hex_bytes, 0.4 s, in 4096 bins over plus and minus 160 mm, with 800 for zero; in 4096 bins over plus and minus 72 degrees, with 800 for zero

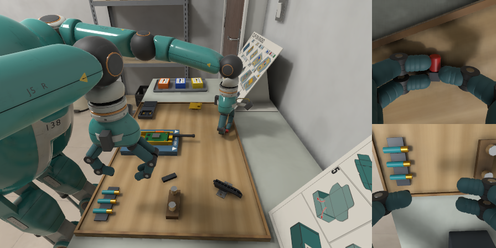R -131 314 298, 0 100 0, 100 0 -3, 45, tips 0 -32 129, 12 31 131, -12 30 131. L 133 416 606, 0 100 0, -41 0 -91, 7, tips 0 13 129, 12 -11 131, -12 -11 131. Base. Camera 430, -1 54 84, 100 2 0

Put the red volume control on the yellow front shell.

800800800800800800A388008008008008008008008008007EB8137AE8008007F2FFF800800800800800800800800800800800800
